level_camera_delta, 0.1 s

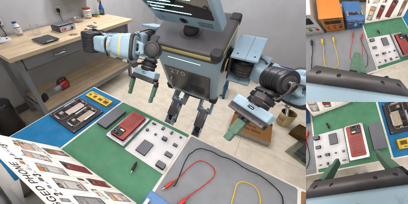R -59 465 610, -29 87 -41, -81 0 58, 108. L 234 411 330, -55 77 -32, -50 0 87, 0. Base. Camera 1452, 0 64 77, 100 0 0

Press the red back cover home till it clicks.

R504494506500500500501 L500499500500500500500 B500500500
